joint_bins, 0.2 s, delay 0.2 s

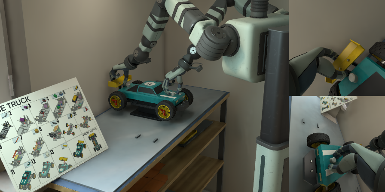R joints 117 -13 54 107 20 16 -37, 356 169 133, 0 1 -100, 43 90 1, 27, tips 13 19 104, 19 59 105, 5 60 105, -8 34 55. L joints 123 0 -3 100 17 23 23, 604 297 142, 19 10 -98, -89 -40 -22, 45, tips 13 -10 105, 20 -68 106, 6 -67 106, -8 -34 55. Torso joints 780. Base. Camera -1040 1280 772, 77 -53 -35, -57 -82 -1

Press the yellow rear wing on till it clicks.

128 128 128 128 128 128 128 86 128 128 128 128 128 128 128 128 128 128 128 128 128 128 128 128 128 128 128 130 128 127 127 128 129 128 128 129 128 128 128 127 128 128 128 128
